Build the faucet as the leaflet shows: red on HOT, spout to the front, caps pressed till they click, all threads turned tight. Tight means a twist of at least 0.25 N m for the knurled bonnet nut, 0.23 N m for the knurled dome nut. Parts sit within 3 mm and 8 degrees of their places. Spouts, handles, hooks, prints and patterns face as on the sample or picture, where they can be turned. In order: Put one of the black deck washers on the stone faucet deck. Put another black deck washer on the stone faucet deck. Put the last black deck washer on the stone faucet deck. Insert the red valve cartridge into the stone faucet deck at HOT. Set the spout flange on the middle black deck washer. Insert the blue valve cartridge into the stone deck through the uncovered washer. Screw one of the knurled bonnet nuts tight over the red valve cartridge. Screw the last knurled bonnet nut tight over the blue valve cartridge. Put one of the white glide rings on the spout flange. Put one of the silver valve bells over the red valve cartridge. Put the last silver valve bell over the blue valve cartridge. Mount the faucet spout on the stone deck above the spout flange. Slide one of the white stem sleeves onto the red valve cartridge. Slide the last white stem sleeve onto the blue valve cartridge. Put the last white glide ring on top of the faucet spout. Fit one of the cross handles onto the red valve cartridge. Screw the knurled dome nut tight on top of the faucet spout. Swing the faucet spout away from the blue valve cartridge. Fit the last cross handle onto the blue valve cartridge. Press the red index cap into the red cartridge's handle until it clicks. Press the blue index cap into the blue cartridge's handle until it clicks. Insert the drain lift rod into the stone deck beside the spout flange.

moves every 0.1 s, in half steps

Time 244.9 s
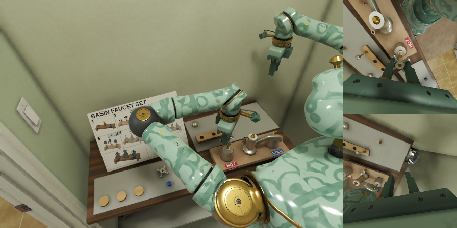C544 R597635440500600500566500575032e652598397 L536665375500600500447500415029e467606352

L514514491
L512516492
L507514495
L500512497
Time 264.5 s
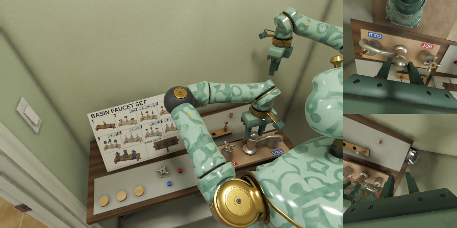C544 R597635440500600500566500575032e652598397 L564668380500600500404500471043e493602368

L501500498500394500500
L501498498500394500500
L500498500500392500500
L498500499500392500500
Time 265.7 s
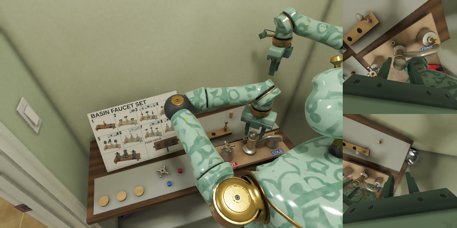C544 R597635440500600500566500575032e652598397 L564667380500600500590500457043e492612370

L500498500500394500500
L500500500500394500500
L500500500502394501500
L501498498502392501500
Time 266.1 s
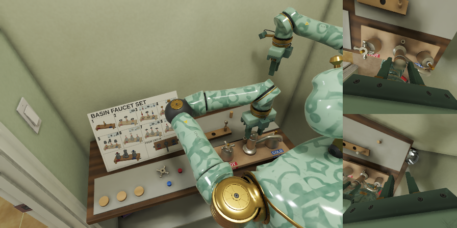C544 R597635440500600500566500575032e652598397 L564667380500600500594500534043e492618371

L500498497500392500500
L500500497500394500500
L500500497500394500500e505534504
L501498498500394500500
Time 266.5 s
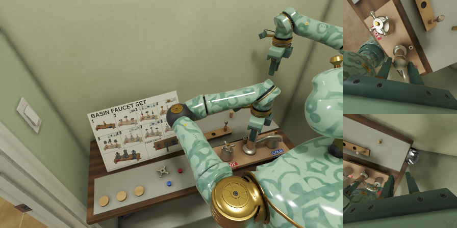C544 R597635440500600500566500575032e652598397 L564667380500600500540500591043e492624372

L501500498500394500500
L500500500500394500500
L500500500500402500500
L500498500500438500500
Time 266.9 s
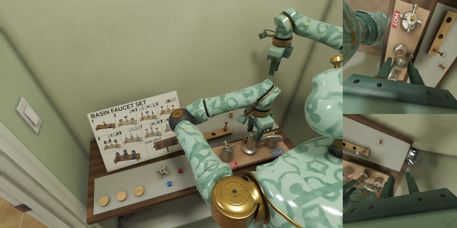C544 R597635440500600500566500575032e652598397 L564667380500600500469500595043e494630373

hold
L500500497
L500500497500500500476
hold
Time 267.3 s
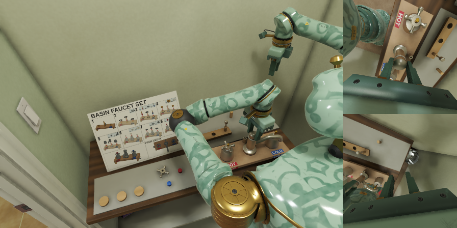C544 R597635440500600500566500575032e652598397 L564667380500600500464500593033e494631373

hold
hold
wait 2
L500498500500546500500
L500498500500590500500
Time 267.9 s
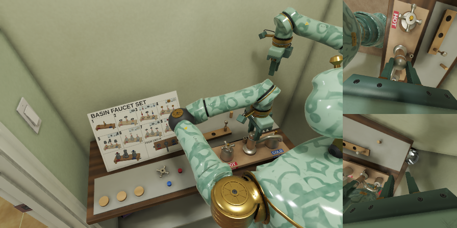C544 R597635440500600500566500575032e652598397 L564667380500600500477500597033e494629373

L500498500500606500500
L500498500500606500500
L500498500500606500500
L500498500500606500500e501476498
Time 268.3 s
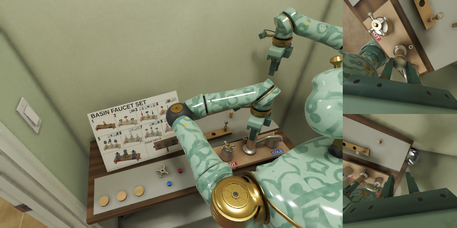C544 R597635440500600500566500575032e652598397 L564667380500600500562500579033e492623372

L500498500500606500500
L500498500500606500500
L500498500500606500500
L502498501500608500500
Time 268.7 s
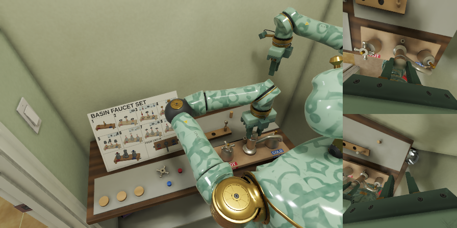C544 R597635440500600500566500575032e652598397 L564667380500600500598500521033e492617371

L502498501500606500500
L502498501501606498500
L502498501501608498500
L502498501500608500500
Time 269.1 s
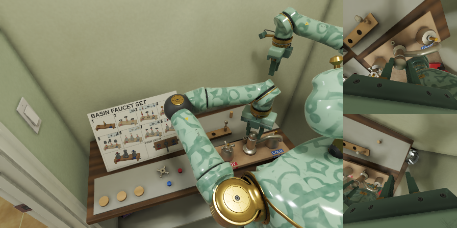C544 R597635440500600500566500575032e652598397 L564667380500600500577500436033e492612370

L502498501501606498500
L502498501501606498500
L502498501500606500500
L502498501500608500500e500488497
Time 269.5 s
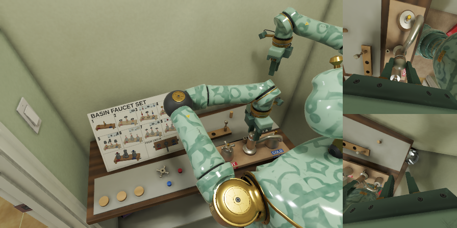C544 R597635440500600500566500575032e652598397 L564667380500600500508500400033e492607369

L502498501500606500500
L502498501500606500500
L503498500500608500500
L503498500500608500500
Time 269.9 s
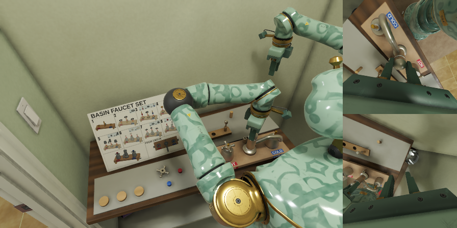C544 R597635440500600500566500575032e652599397 L564668380500600500434500425033e493604368

L503498500500606500500
L503498500500606500500
L502498501500606500500
L502498501500606500500
